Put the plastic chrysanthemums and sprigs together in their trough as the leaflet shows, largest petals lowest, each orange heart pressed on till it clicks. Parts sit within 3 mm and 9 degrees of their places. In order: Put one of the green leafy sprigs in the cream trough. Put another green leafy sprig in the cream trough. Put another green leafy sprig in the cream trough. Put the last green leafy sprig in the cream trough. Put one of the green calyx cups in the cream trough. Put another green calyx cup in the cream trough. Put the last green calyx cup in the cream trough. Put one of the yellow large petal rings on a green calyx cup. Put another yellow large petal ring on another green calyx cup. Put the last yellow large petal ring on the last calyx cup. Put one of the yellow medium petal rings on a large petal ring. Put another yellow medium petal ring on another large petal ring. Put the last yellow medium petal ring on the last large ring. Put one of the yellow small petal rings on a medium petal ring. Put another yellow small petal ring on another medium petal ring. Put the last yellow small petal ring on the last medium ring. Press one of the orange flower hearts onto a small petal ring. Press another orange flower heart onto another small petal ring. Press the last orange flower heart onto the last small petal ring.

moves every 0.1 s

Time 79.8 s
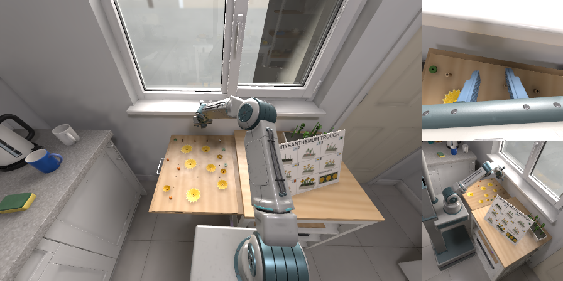C545 R486664446487583554597500524042e539573350 E503546

R432516503502490501500e467531511
R432517503503490501500e466535510
R432519503503489501500
R434521503502489501500
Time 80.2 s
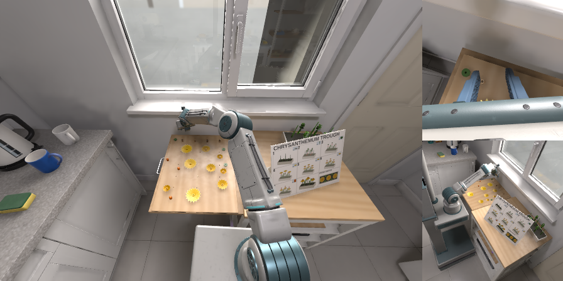C545 R454672447477581554592500540042e524588354 E503546

R439525503502491501500
R453531503502493501500
R468533502502495501500
R485528502501497501500
